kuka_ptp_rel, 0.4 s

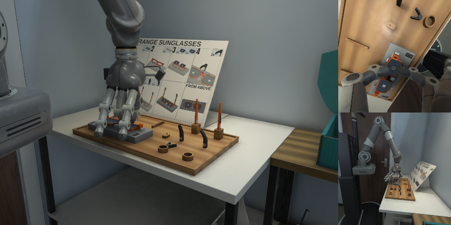R joints -12 20 -34 135 11 35 129, 402 -125 50, -2 -2 -100, -100 -9 2, 17, tips 0 -23 158, 30 124 157, 0 17 160, -30 124 157. Torso joints 733. Camera -272 -459 305, 91 29 -29, 31 -95 1

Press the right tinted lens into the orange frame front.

PTP_REL {A1 2.09, A2 -0.09, A3 2.68, A4 -0.39, A5 -2.36, A6 0.41, A7 -9.12}
GRIP(3.2)
SET_thumb({thumb_x 0.0, thumb_y 4.0, thumb_z 0.3})
SET_middle({middle_x 0.0, middle_y -5.9, middle_z 0.0})
